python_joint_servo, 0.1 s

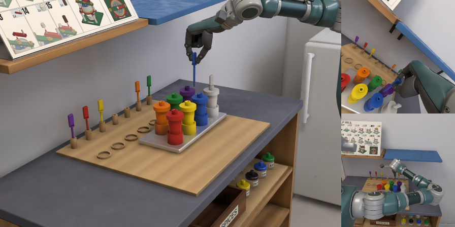R joints 70 66 -63 118 46 -70 54, 575 -235 224, 24 -2 -97, 97 -2 24, 0, tips 15 37 124, 16 56 125, 7 45 63, -10 43 56, -22 41 51. Torso joints 690. Base. Camera -54 961 613, 47 -79 -38, -86 -50 -2
arm.servo_j([1.226, 1.153, -1.098, 2.067, 0.810, -1.229, 0.949])
arm.gripper.move(0.000)
arm.move_thumb(0.015, 0.037, 0.124)
arm.move_index(0.016, 0.056, 0.125)
arm.move_middle(0.007, 0.045, 0.063)
arm.move_ring(-0.010, 0.043, 0.056)
arm.move_little(-0.022, 0.041, 0.051)
torso.move(0.690)
base.move(0.000, 0.000, 0.000)

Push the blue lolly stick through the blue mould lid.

arm.servo_j([1.208, 1.163, -1.105, 2.103, 0.771, -1.255, 0.994])
arm.move_thumb(0.016, 0.045, 0.121)
arm.move_index(0.017, 0.049, 0.123)
arm.move_ring(-0.010, 0.043, 0.055)
arm.move_little(-0.021, 0.041, 0.051)
